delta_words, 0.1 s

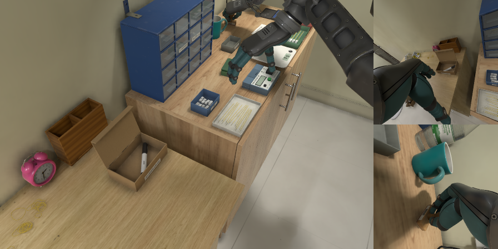R 228 737 1489, 0 80 60, -100 0 0, 8, tips 16 35 123, 24 56 124, 6 59 125, -10 41 57. L 169 471 651, 0 100 0, 97 0 24, 96, tips 15 12 123, 21 -106 124, 4 -106 125, -13 -107 122. Base. Camera 786, -1 72 70, 100 1 0

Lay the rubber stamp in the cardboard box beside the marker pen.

R right 14 up 41 near 8 tipleft 1 close 8t500509497i499497499m499494498r500501499 L away 1 B500500500
